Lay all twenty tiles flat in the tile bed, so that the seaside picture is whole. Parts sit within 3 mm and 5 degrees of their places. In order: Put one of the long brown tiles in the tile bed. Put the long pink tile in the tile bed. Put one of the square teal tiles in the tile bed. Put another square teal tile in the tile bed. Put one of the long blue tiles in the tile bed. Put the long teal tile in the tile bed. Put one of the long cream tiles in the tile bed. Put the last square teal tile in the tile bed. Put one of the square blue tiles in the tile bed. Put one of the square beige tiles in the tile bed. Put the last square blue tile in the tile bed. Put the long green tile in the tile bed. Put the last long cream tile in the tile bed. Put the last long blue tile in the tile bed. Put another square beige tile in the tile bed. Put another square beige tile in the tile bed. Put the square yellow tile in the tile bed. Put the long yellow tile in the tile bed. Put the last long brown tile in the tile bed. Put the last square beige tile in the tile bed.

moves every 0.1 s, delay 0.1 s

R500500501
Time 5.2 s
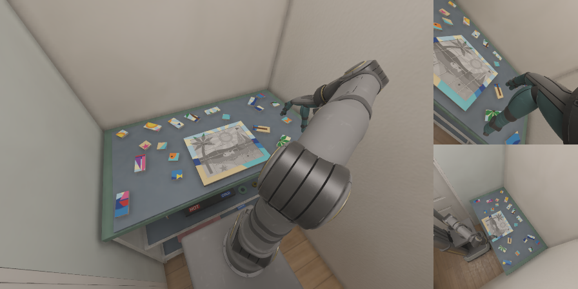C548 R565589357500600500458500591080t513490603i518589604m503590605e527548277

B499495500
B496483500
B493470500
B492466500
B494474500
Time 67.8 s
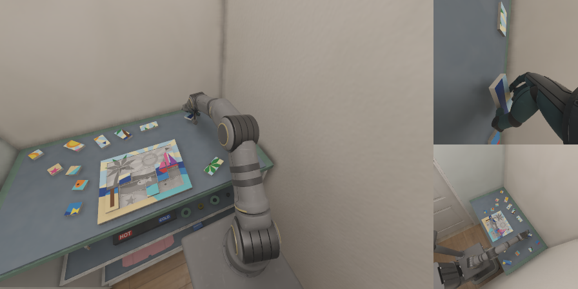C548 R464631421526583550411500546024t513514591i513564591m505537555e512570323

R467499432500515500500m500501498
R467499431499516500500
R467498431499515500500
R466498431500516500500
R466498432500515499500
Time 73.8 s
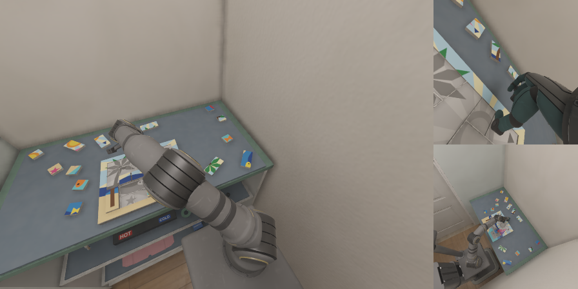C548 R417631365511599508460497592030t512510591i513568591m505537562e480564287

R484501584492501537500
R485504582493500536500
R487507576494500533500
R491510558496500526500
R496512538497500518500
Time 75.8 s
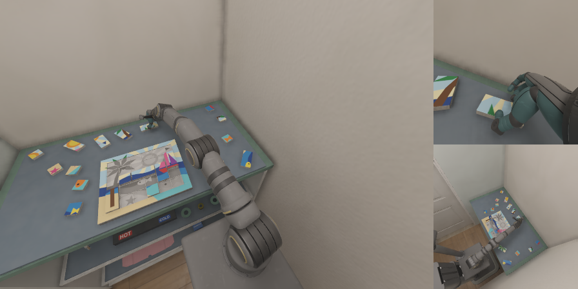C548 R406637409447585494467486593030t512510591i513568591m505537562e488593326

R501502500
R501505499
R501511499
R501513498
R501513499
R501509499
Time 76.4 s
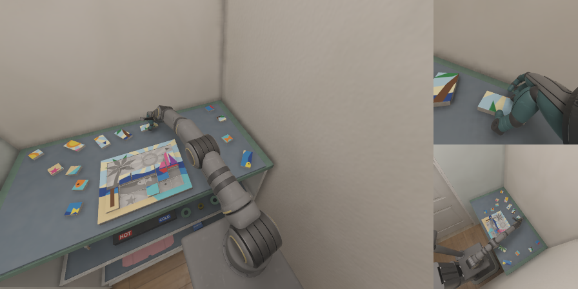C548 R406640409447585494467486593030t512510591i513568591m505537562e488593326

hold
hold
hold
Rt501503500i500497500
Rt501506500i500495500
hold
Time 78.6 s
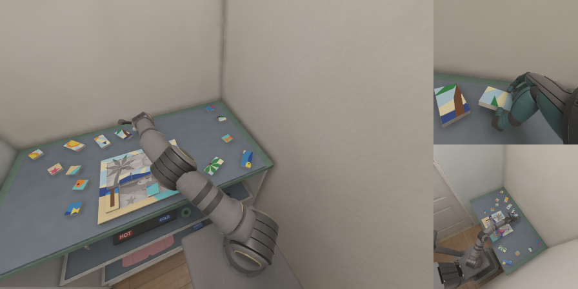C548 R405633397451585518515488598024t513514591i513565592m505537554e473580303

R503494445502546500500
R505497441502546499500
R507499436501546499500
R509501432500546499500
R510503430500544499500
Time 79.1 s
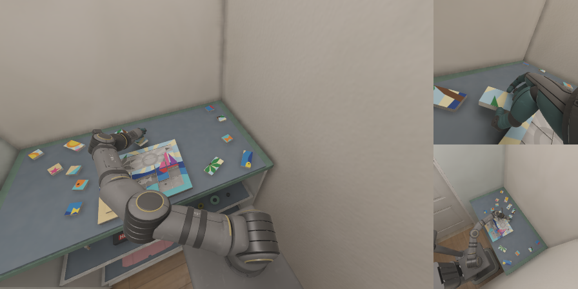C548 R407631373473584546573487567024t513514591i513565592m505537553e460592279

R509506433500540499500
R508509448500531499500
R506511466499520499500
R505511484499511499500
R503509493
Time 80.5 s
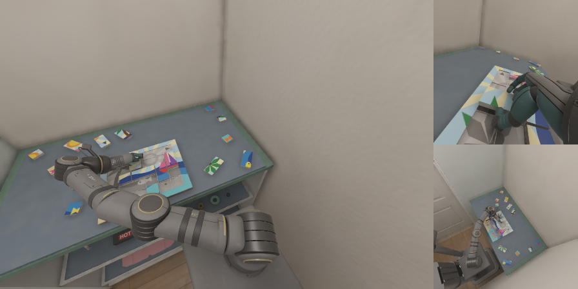C548 R411635350499584554596486524024t513514591i513565592m505537553e458602282

R501506501
R501508501500498500500
R500508501
R500505501
hold
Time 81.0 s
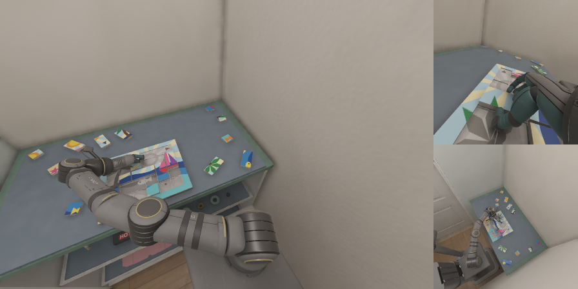C548 R411638350498584554595486526024t513514591i513565592m505537553e458603280

R501500500
hold
hold
hold
Rt500505499i501493497m500501499
Rt500502500i500497500m500501500
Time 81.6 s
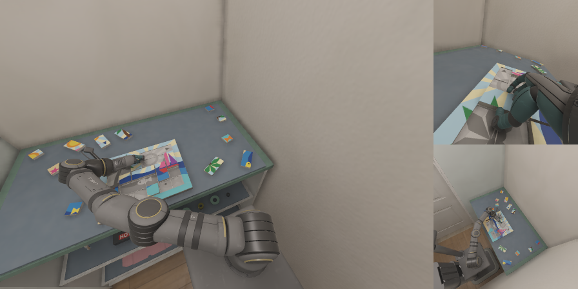C548 R411639350498584554595486526024t513514591i513565592m505537553e458603280

Rt500499500i500501500m500499500
R501500501t500499500i500502500m500499501
Rt500498500i500503500
Rt499497500i500503500
Rm500500502
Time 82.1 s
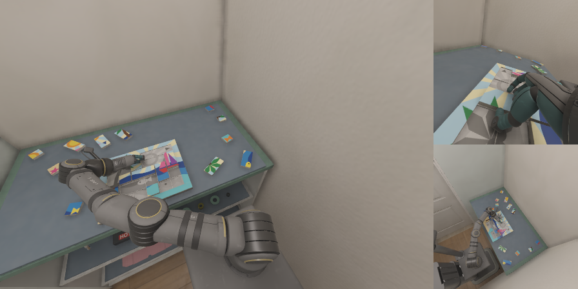C548 R411639350498584554595486526026t513513591i513566592m505537554e458603280

Rm500500505
R501498500t500499500m500500505
R501494500m500500505
R501488501m500500504
R505481504m500500503
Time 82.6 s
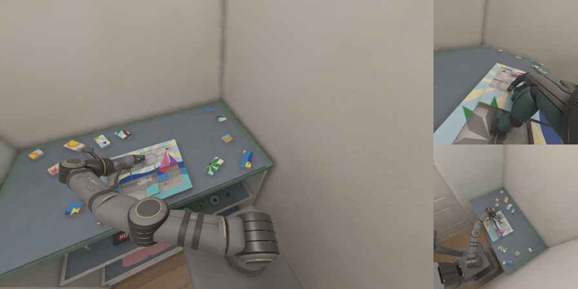C548 R411638350498584554595486526029t513510591i513568592m505536559e458603280

R511477510499499500500
R525481521499498500500
R540489533498496500500
R552496542498496500500
R558499547498495499500
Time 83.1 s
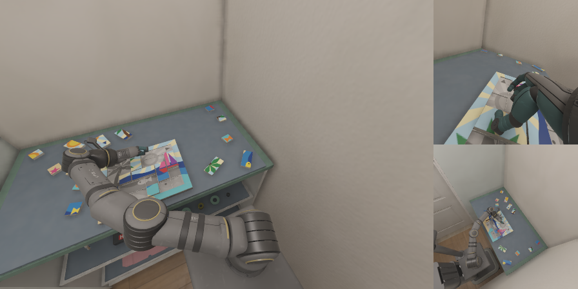C548 R416631354497585553595486528030t513510591i513568592m505536562e459595276

R560500549498496499500
R560500549498495499500
R560500549498495499500
R560499549498495499500
R560499550498496499500
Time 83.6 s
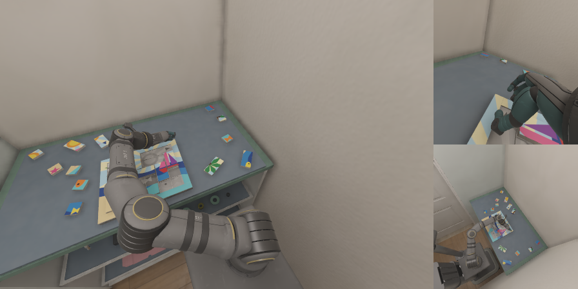C548 R442631376494587549592486536030t513510591i513568592m505536562e462586275

R560499549498496500500
R559500549499496499500
R559500549499495499500
R559500549499495499500
R560500549498495499500
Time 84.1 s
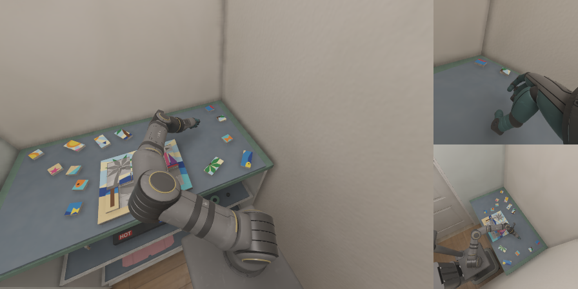C548 R468631397492588546590486542030t513510591i513568592m505536562e466580288

R560500549498495499500
R559500549498495499500
R557503547499496500500
R552506543499496500500
R540510533499497500500
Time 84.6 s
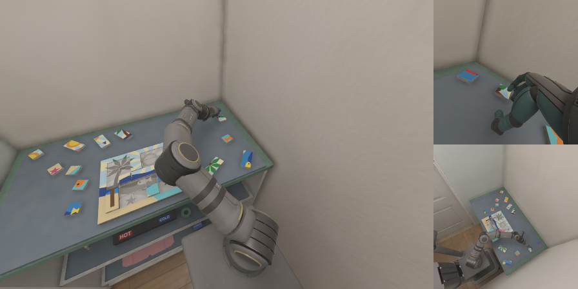C548 R493632419490590542586486549030t513510591i513568592m505536562e477578307

R526512521
R512512510
R504510504
R500507501
hold
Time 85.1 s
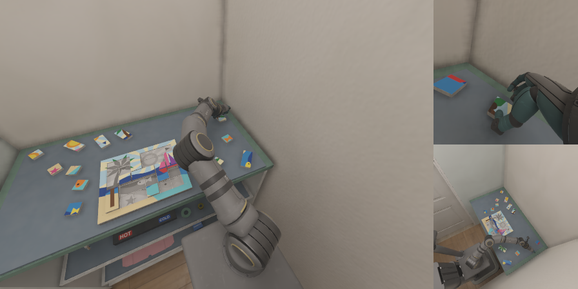C548 R504636428489591541585487551030t513510591i513568592m505536562e483581317

hold
hold
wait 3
R501500499
hold
R501503498500500499500
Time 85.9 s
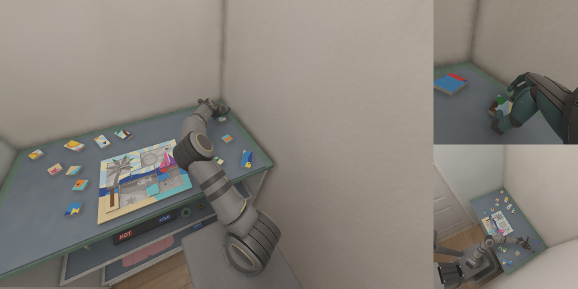C548 R504638428489590541585487551030t513510591i513568592m505536562e483582317

R501506498
R501510498
R501512499
R501511499
R501508500
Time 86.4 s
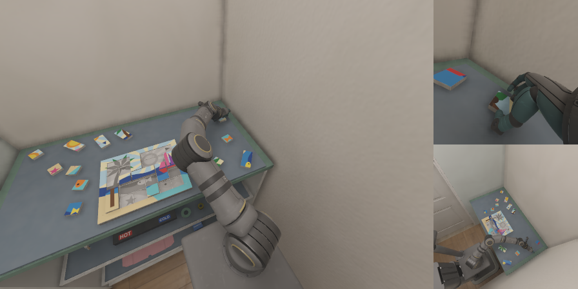C548 R504641427490591541585486551030t513510591i513568592m505536562e482583316

hold
hold
R500500500
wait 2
Rt501506500i500495500
hold
Ri501495499
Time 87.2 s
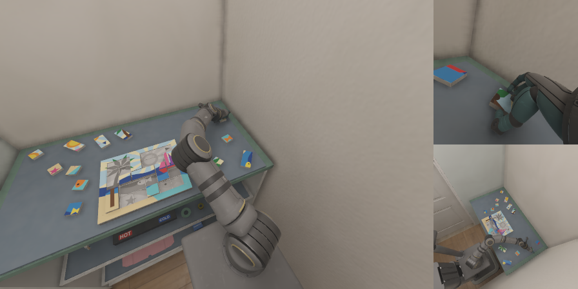C548 R504642427490591541585486551028t513511591i513567592m505536562e482583317

Rt500500499i500499499
Rt500501499i501496499
Rt500505499i501494498m500500497
Rt500507499i501492498
Rt500505499i500495498
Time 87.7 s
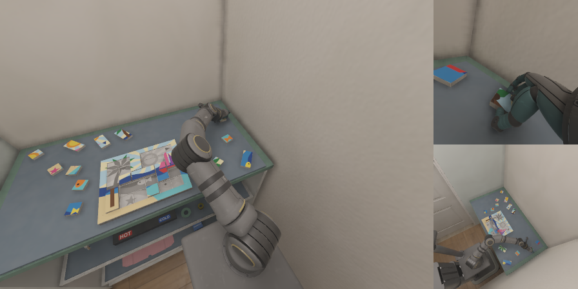C548 R504642427490591541585486551024t513514590i514564591m505536562e482583317

R500496500t500502499i500497499m500500497
R501488500
R498478498m500500497
R494467495
R483468486
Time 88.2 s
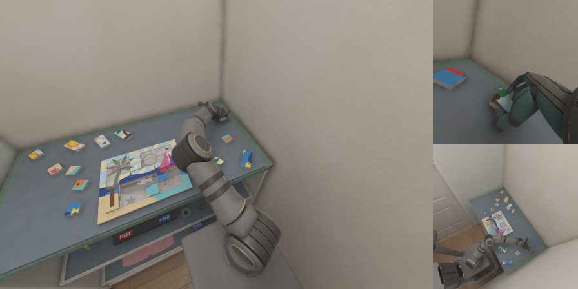C548 R504639427490591541585486551024t513514591i513564591m505537557e482582316

R470478473
R456490462500501500500
R448497455m500501499
R445499452500502500500t500503499i501495499
R444500451t500504499m500501498
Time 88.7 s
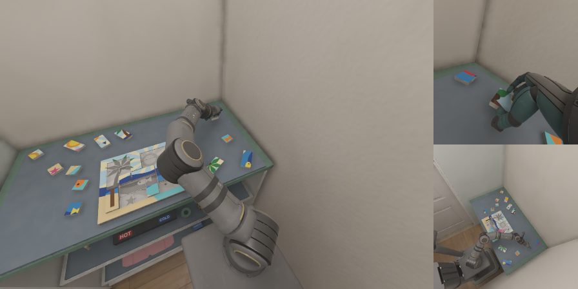C548 R493631417490590542585486551024t513514591i513564591m505537556e476576303

R443500451500502500500t500505499i501494498
R443500451t500506499i501493498
R443500451500502500500t500507499i501492498m500500499e484509459
R443501451e487511462
R443500451t501508498i501491497
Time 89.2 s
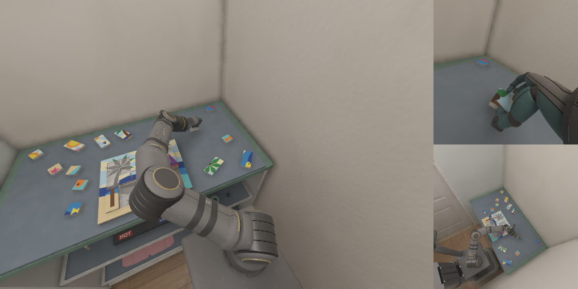C548 R466631394491590542586486549024t513514591i514564592m505538553e467577284

R443500451499501500500
R444499451499502500500
R444500451
R443500451
R444500451500501500500
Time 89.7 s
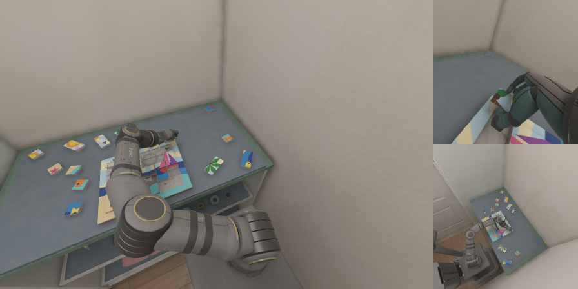C548 R441630372492590542587486547024t514514591i513564592m505538553e464582271

R444500452
R444501452500502500500
R445502453
R447504455
R456507463499501501500
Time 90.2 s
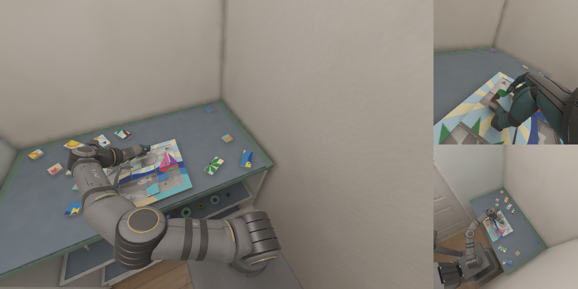C548 R417631351493590543588485545024t514514591i513564592m505538553e461590269

R470509474
R484510486
R494508495
R498506499t499506499i501494499
R500503501t499503499i501496499
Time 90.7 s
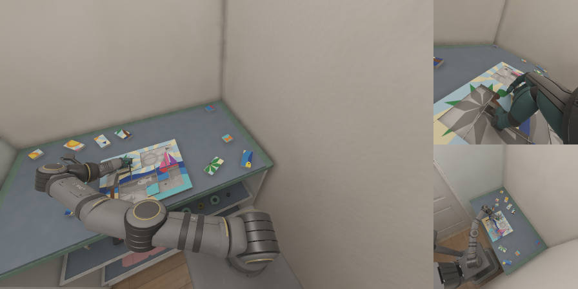C548 R404634339493590543589486544024t514514591i513564592m505538553e458599277

Rm500500501
hold
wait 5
R501500501
hold
R502500502
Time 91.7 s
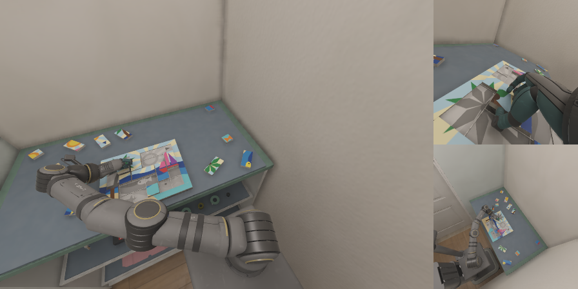C548 R403635339493590542589486544024t513514591i514564592m505538554e458599277

hold
R501499501
hold
hold
R501501500
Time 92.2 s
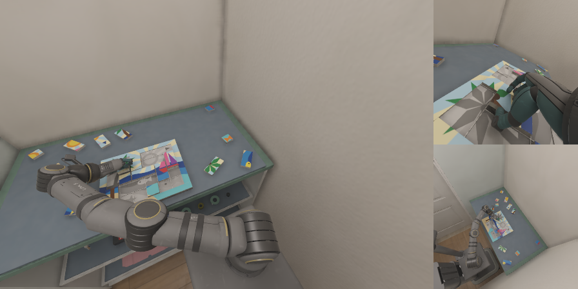C548 R404635339493590542589486544024t513514591i514564592m505538554e458599277

R501502500
R501505500500501500500
R500507501
R500507501
hold
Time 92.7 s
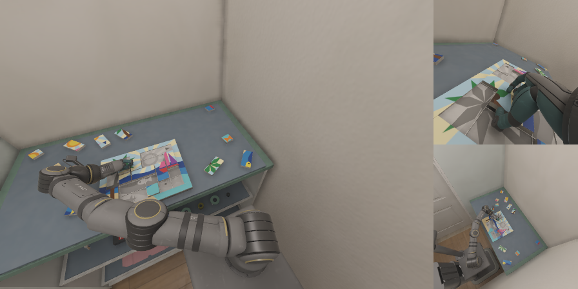C548 R404637339493590543589486543024t513514591i514564592m505538554e458600278

R501502500
hold
hold
hold
Ri500496499m500500501
Rt500501500i500499500m500500501
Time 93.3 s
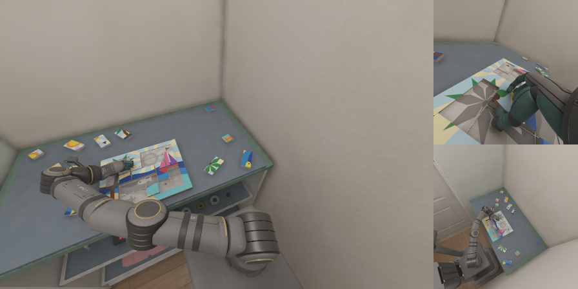C548 R403638339493590543589486543024t513514591i514564592m505538554e458601278

Rt500499500i500501500m500500499
Rt499498500i500502500m500500499
Rt499498500i500502500
Rt499497500i500504499m500499503
Rm500500505
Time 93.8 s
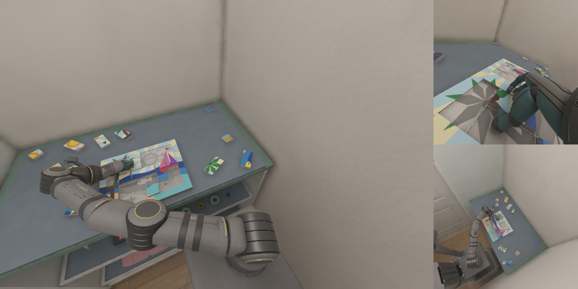C548 R403638339493590543589486543027t513512591i514566592m505538554e458601278

Rt500498500i499502500m500500505
R501499501m500500505
R501494501m500499504
R501488501
R504481505
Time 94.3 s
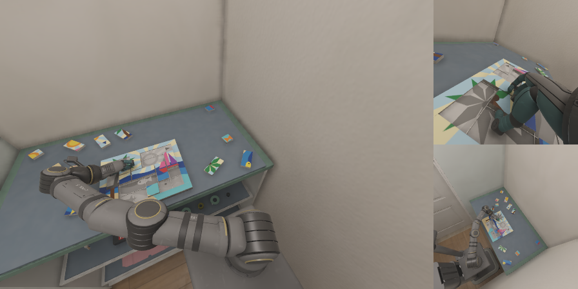C548 R403637339493590543589486543030t513510591i513569592m505537561e458601278

R510478512501499500500m500500501
R521482527502498501500
R532489541503497501500
R542496554503497502500e506479483
R547499560503496502500
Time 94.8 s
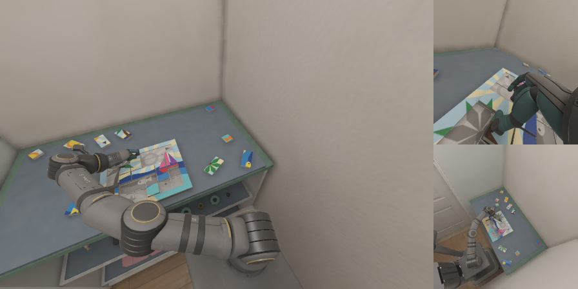C548 R409631347492589544588486545030t513510591i513569592m505536562e459594274

R550499563504496502500
R550499564504496502500
R550500564504496502500
R549500565504496502500
R550500564504496502500
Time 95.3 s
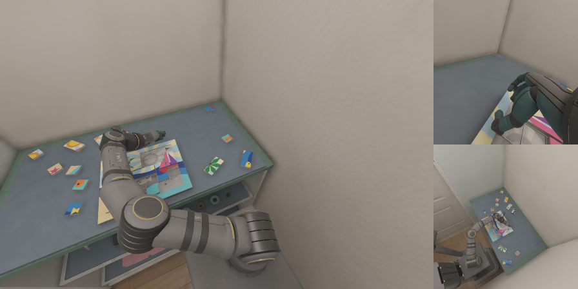C548 R431631376486587548586486550030t513510591i513569592m505536562e462587275

R550499564505496502500
R550500564504495502500
R549500564504495503500
R550500565504495503500
R550499565504496503500
